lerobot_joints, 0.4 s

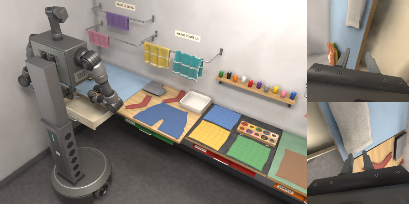R joints 13 19 -88 108 83 -68 -83, 367 -111 860, 59 2 -81, 81 -3 59, 26. L joints -17 29 -71 108 67 -23 -78, 279 190 848, 82 -2 -57, -57 2 -82, 45. Torso joints 917. Base. Camera -884 -1323 2112, 68 42 -60, 54 -84 3
{"right_j1.pos": 13.0, "right_j2.pos": 18.7, "right_j3.pos": -88.1, "right_j4.pos": 107.7, "right_j5.pos": 83.3, "right_j6.pos": -67.6, "right_j7.pos": -83.2, "right_grip.pos": 24, "left_j1.pos": -16.7, "left_j2.pos": 28.6, "left_j3.pos": -71.2, "left_j4.pos": 108.1, "left_j5.pos": 66.8, "left_j6.pos": -23.2, "left_j7.pos": -78.4, "left_grip.pos": 41, "t1.pos": 917.1, "forward.pos": 0.0, "left.pos": 0.0, "turn_left.pos": 0.0}

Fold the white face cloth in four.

{"right_j1.pos": 13.0, "right_j2.pos": 18.8, "right_j3.pos": -88.0, "right_j4.pos": 107.7, "right_j5.pos": 83.0, "right_j6.pos": -67.7, "right_j7.pos": -82.9, "right_grip.pos": 24, "left_j1.pos": -9.1, "left_j2.pos": 32.5, "left_j3.pos": -66.0, "left_j4.pos": 113.8, "left_j5.pos": 62.9, "left_j6.pos": -33.4, "left_j7.pos": -78.7, "left_grip.pos": 41, "t1.pos": 917.0, "forward.pos": -0.1, "left.pos": 0.0, "turn_left.pos": 0.0}
